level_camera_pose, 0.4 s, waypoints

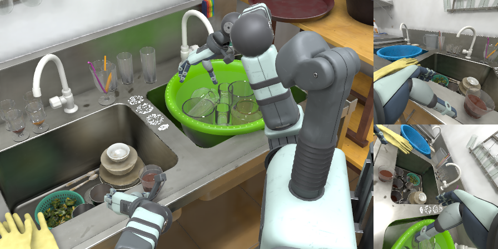R 13 730 1059, 0 100 0, -98 0 18, 81, tips 13 -10 103, 18 89 104, 3 90 105, -11 90 102. L -174 874 752, 6 60 80, 100 2 -9, 81, tips 13 10 103, 18 -89 104, 3 -89 105, -11 -90 102. Camera 1257, -2 65 76, 100 3 0
R503682515500600500402500518081t500500500i500500500m500500500r500500500 L456719438506560580600502491081t500500500i500500500m500500500r500500500

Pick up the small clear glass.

R503683515500600500402500518081 L467729444504527596600500496081
